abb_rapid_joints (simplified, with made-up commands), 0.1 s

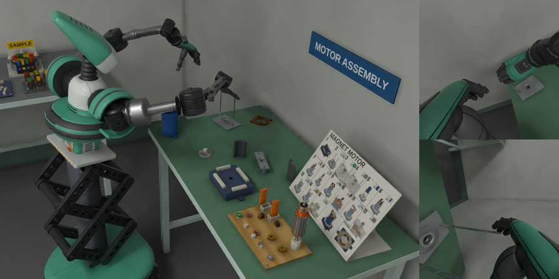R joints -63 138 65 79 130 -28 -87, 697 -146 172, 71 -2 -70, 2 100 0, 96, tips 15 -23 117, 21 116 118, 4 116 119, -13 117 115, -28 113 96. L joints 115 14 -74 85 -110 99 -113, 528 -43 321, 0 0 -100, -100 0 0, 96, tips 15 12 123, 21 -106 124, 4 -106 125, -13 -107 122, -28 -104 102. Torso joints 231. Base. Camera -654 -1573 1161, 55 63 -54, 77 -64 3
T_ROB_R: MoveAbsJ [-62.9,137.9,64.6,78.8,129.7,-28.0,-87.5], v10, fine, tool0;
T_ROB_R: g_MoveTo 96.0;
T_ROB_R: Set_thumb [15.0,-22.6,117.3];
T_ROB_R: Set_index [20.8,115.7,117.9];
T_ROB_R: Set_middle [4.0,116.2,119.5];
T_ROB_R: Set_ring [-12.6,117.4,115.3];
T_ROB_R: Set_little [-27.5,112.6,96.3];
T_ROB_L: MoveAbsJ [115.4,13.6,-74.1,84.9,-110.2,98.7,-112.9], v10, fine, tool0;
T_ROB_L: g_MoveTo 96.0;
T_ROB_L: Set_thumb [15.1,12.0,123.1];
T_ROB_L: Set_index [21.1,-105.7,124.2];
T_ROB_L: Set_middle [4.0,-106.2,125.3];
T_ROB_L: Set_ring [-12.6,-106.9,121.5];
T_ROB_L: Set_little [-28.2,-104.4,102.2];
Set_torso [231.0];
Set_base [0.0,0.0,0.0];

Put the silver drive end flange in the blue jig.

T_ROB_R: MoveAbsJ [-64.3,137.8,64.5,79.2,129.3,-26.7,-88.0], v150, fine, tool0;
T_ROB_R: Set_thumb [15.1,-23.1,116.4];
T_ROB_R: Set_middle [3.9,116.3,119.5];
T_ROB_R: Set_little [-27.9,113.9,95.1];
Set_base [0.1,-0.1,0.0];
